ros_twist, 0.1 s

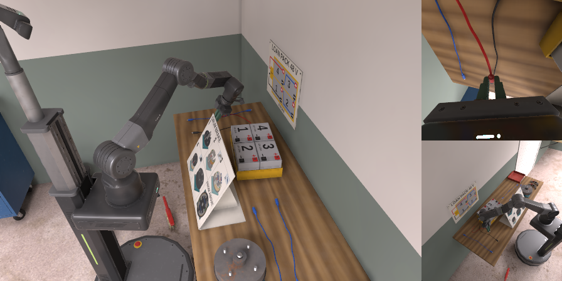R 405 560 96, -46 10 -88, 33 -90 -28, 11. Base. Camera 525 -834 1013, -9 79 -61, 100 7 -6

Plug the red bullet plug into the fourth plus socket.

twist: {linear: {x: 0.149, y: -0.079, z: 0.081}, angular: {x: 0.48, y: -0.42, z: 0.22}}
gripper: {position: 0.000}
cmd_vel: {linear: {x: 0.000, y: 0.000}, angular: {z: 0.00}}
